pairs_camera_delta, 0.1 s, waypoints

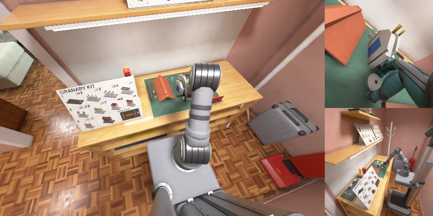R 184 -85 871, 1 53 85, 19 -83 52, 51, tips 13 7 105, 18 71 106, 3 70 105. Base. Head -15 58. Camera 715, 0 -53 -85

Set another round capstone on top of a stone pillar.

rotation rx=+0.1 ry=-0.5 rz=-0.1 grip=-10 thumb thumb_x=+0 thumb_y=+5 thumb_z=+0 index index_x=+0 index_y=-6 index_z=+0 middle middle_x=+0 middle_y=-7 middle_z=+0 | base forward=+0 left=+0 turn_left=+0.0 | head pan=+0.1 tilt=-0.4
